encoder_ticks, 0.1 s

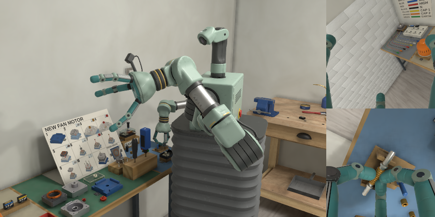R joints 35 59 -52 105 -144 96 115, 416 -345 23, 3 10 -99, 27 96 10, 5, tips 0 -17 132, 5 4 133, -7 4 132. L joints 101 127 -45 134 -135 95 -78, 205 619 564, 74 60 -29, 63 -77 0, 142, tips 0 82 147, 71 -41 147, -71 -41 147. Torso joints 450. Base. Camera -266 1358 793, 35 -89 -28, -93 -37 0
2445,2720,1457,3247,415,3145,3352,5,0,-17,132,5,4,133,-7,4,132,3197,3498,1541,3576,510,3128,1163,142,0,82,147,71,-41,147,-71,-41,147,450,0,0,2048

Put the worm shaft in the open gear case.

2456,2747,1458,3362,373,3192,3426,0,0,-11,129,-3,-1,127,1,0,127,3198,3499,1541,3576,511,3128,1163,142,0,82,147,71,-41,147,-71,-41,147,450,0,0,2048
